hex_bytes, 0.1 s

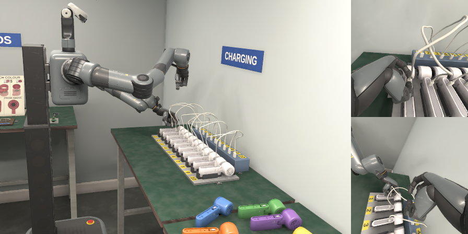R 30 314 1792, -9 100 -1, 21 3 98, 6, tips 17 30 107, 25 62 109, 6 44 75, -13 40 67. L 9 555 1882, 31 75 -59, -83 -8 -55, 0, tips 16 -34 107, 24 -52 109, 6 -45 64, -13 -42 57. Base. Camera 627, 1 25 97, 100 -5 0

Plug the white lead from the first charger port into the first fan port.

800800800800800800EEB800800800800800800800800800800800800800800800800800800FFF800800800800800800800800800800800800800800800
